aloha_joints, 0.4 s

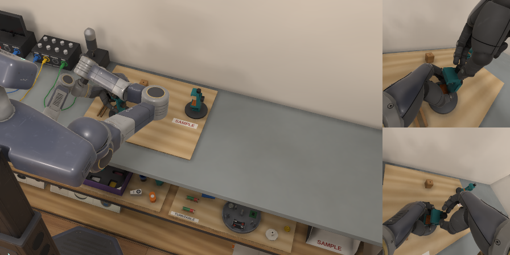R joints 13 79 -90 84 44 -101 108, 538 -64 965, 0 0 -100, 77 -64 0, 24, tips 15 27 124, 23 67 125, 7 66 125, -10 41 65, -21 38 58. L joints -44 36 60 68 29 -76 -19, 539 -57 881, -25 -75 -61, -95 32 0, 28, tips 16 -26 124, 24 -68 125, 7 -70 125, -10 -43 56, -22 -42 50. Torso joints 616. Base. Camera -529 -680 2255, 60 17 -78, 31 -95 3
[-0.762, 0.632, 1.048, 1.192, 0.513, -1.331, -0.328, 0.29, 0.016, -0.026, 0.124, 0.024, -0.068, 0.125, 0.007, -0.070, 0.125, -0.010, -0.043, 0.056, -0.022, -0.042, 0.050, 0.221, 1.373, -1.577, 1.467, 0.769, -1.771, 1.892, 0.25, 0.015, 0.027, 0.124, 0.023, 0.067, 0.125, 0.007, 0.066, 0.125, -0.010, 0.041, 0.065, -0.021, 0.038, 0.058, 0.616, 0.000, 0.000, 0.000]

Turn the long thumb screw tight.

[-0.761, 0.631, 1.048, 1.191, 0.510, -1.330, -0.329, 0.13, 0.016, -0.046, 0.118, 0.023, -0.057, 0.122, 0.006, -0.060, 0.121, -0.010, -0.044, 0.055, -0.021, -0.041, 0.051, 0.532, 1.424, -1.663, 1.686, 0.830, -1.194, 1.159, 0.25, 0.015, 0.028, 0.124, 0.023, 0.067, 0.125, 0.007, 0.066, 0.125, -0.010, 0.040, 0.066, -0.021, 0.039, 0.059, 0.615, 0.000, 0.000, 0.000]
